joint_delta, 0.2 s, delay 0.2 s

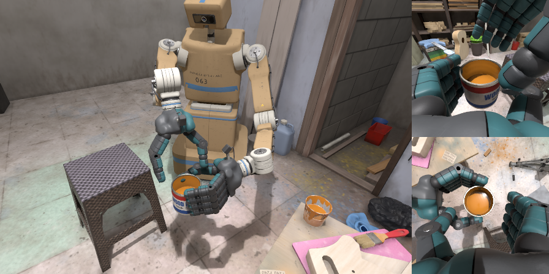R joints 91 5 61 15 -98 85, 839 24 249, 37 22 -90, 53 -85 1, 120, tips 0 -75 181, 43 71 184, 14 71 184, -14 71 184, -43 71 184. L joints 63 22 58 91 -56 17, 864 55 178, 50 -85 -18, -86 -51 -1, 89, tips 0 60 180, 43 -54 184, 14 -54 184, -14 -54 184, -43 -54 184. Torso joints 69. Camera 1368 196 697, -84 -15 -53, -18 98 1

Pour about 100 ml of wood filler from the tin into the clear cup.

R580552458574452390501t500500500i500501500m500501500r500501500l500501500 L428568585538515536485t500488500i500506500m500506500r500506500l500506500
